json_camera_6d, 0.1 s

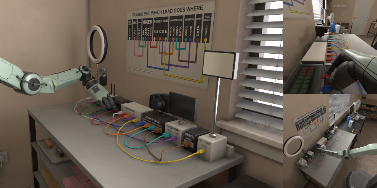R -151 79 1352, 50 78 38, 35 22 -91, 0, tips 16 46 147, 22 70 150, 8 54 76, -14 52 68. Base. Camera 1217, 3 -98 -22
{"arm": {"position": [-0.151, 0.079, 1.352], "rotation": [0.794, -0.586, 0.161, 0.347, 0.218, -0.912], "gripper": 0.000, "thumb": [0.016, 0.046, 0.147], "index": [0.022, 0.070, 0.150], "middle": [0.008, 0.054, 0.076], "ring": [-0.014, 0.052, 0.068]}, "base": [0.000, 0.000, 0.000]}

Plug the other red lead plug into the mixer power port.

{"arm": {"position": [-0.148, 0.080, 1.354], "rotation": [0.784, -0.592, 0.188, 0.379, 0.216, -0.900], "gripper": 0.000, "thumb": [0.027, 0.064, 0.141], "index": [0.025, 0.048, 0.141], "middle": [0.008, 0.054, 0.075], "ring": [-0.014, 0.052, 0.068]}, "base": [0.000, 0.000, 0.000]}
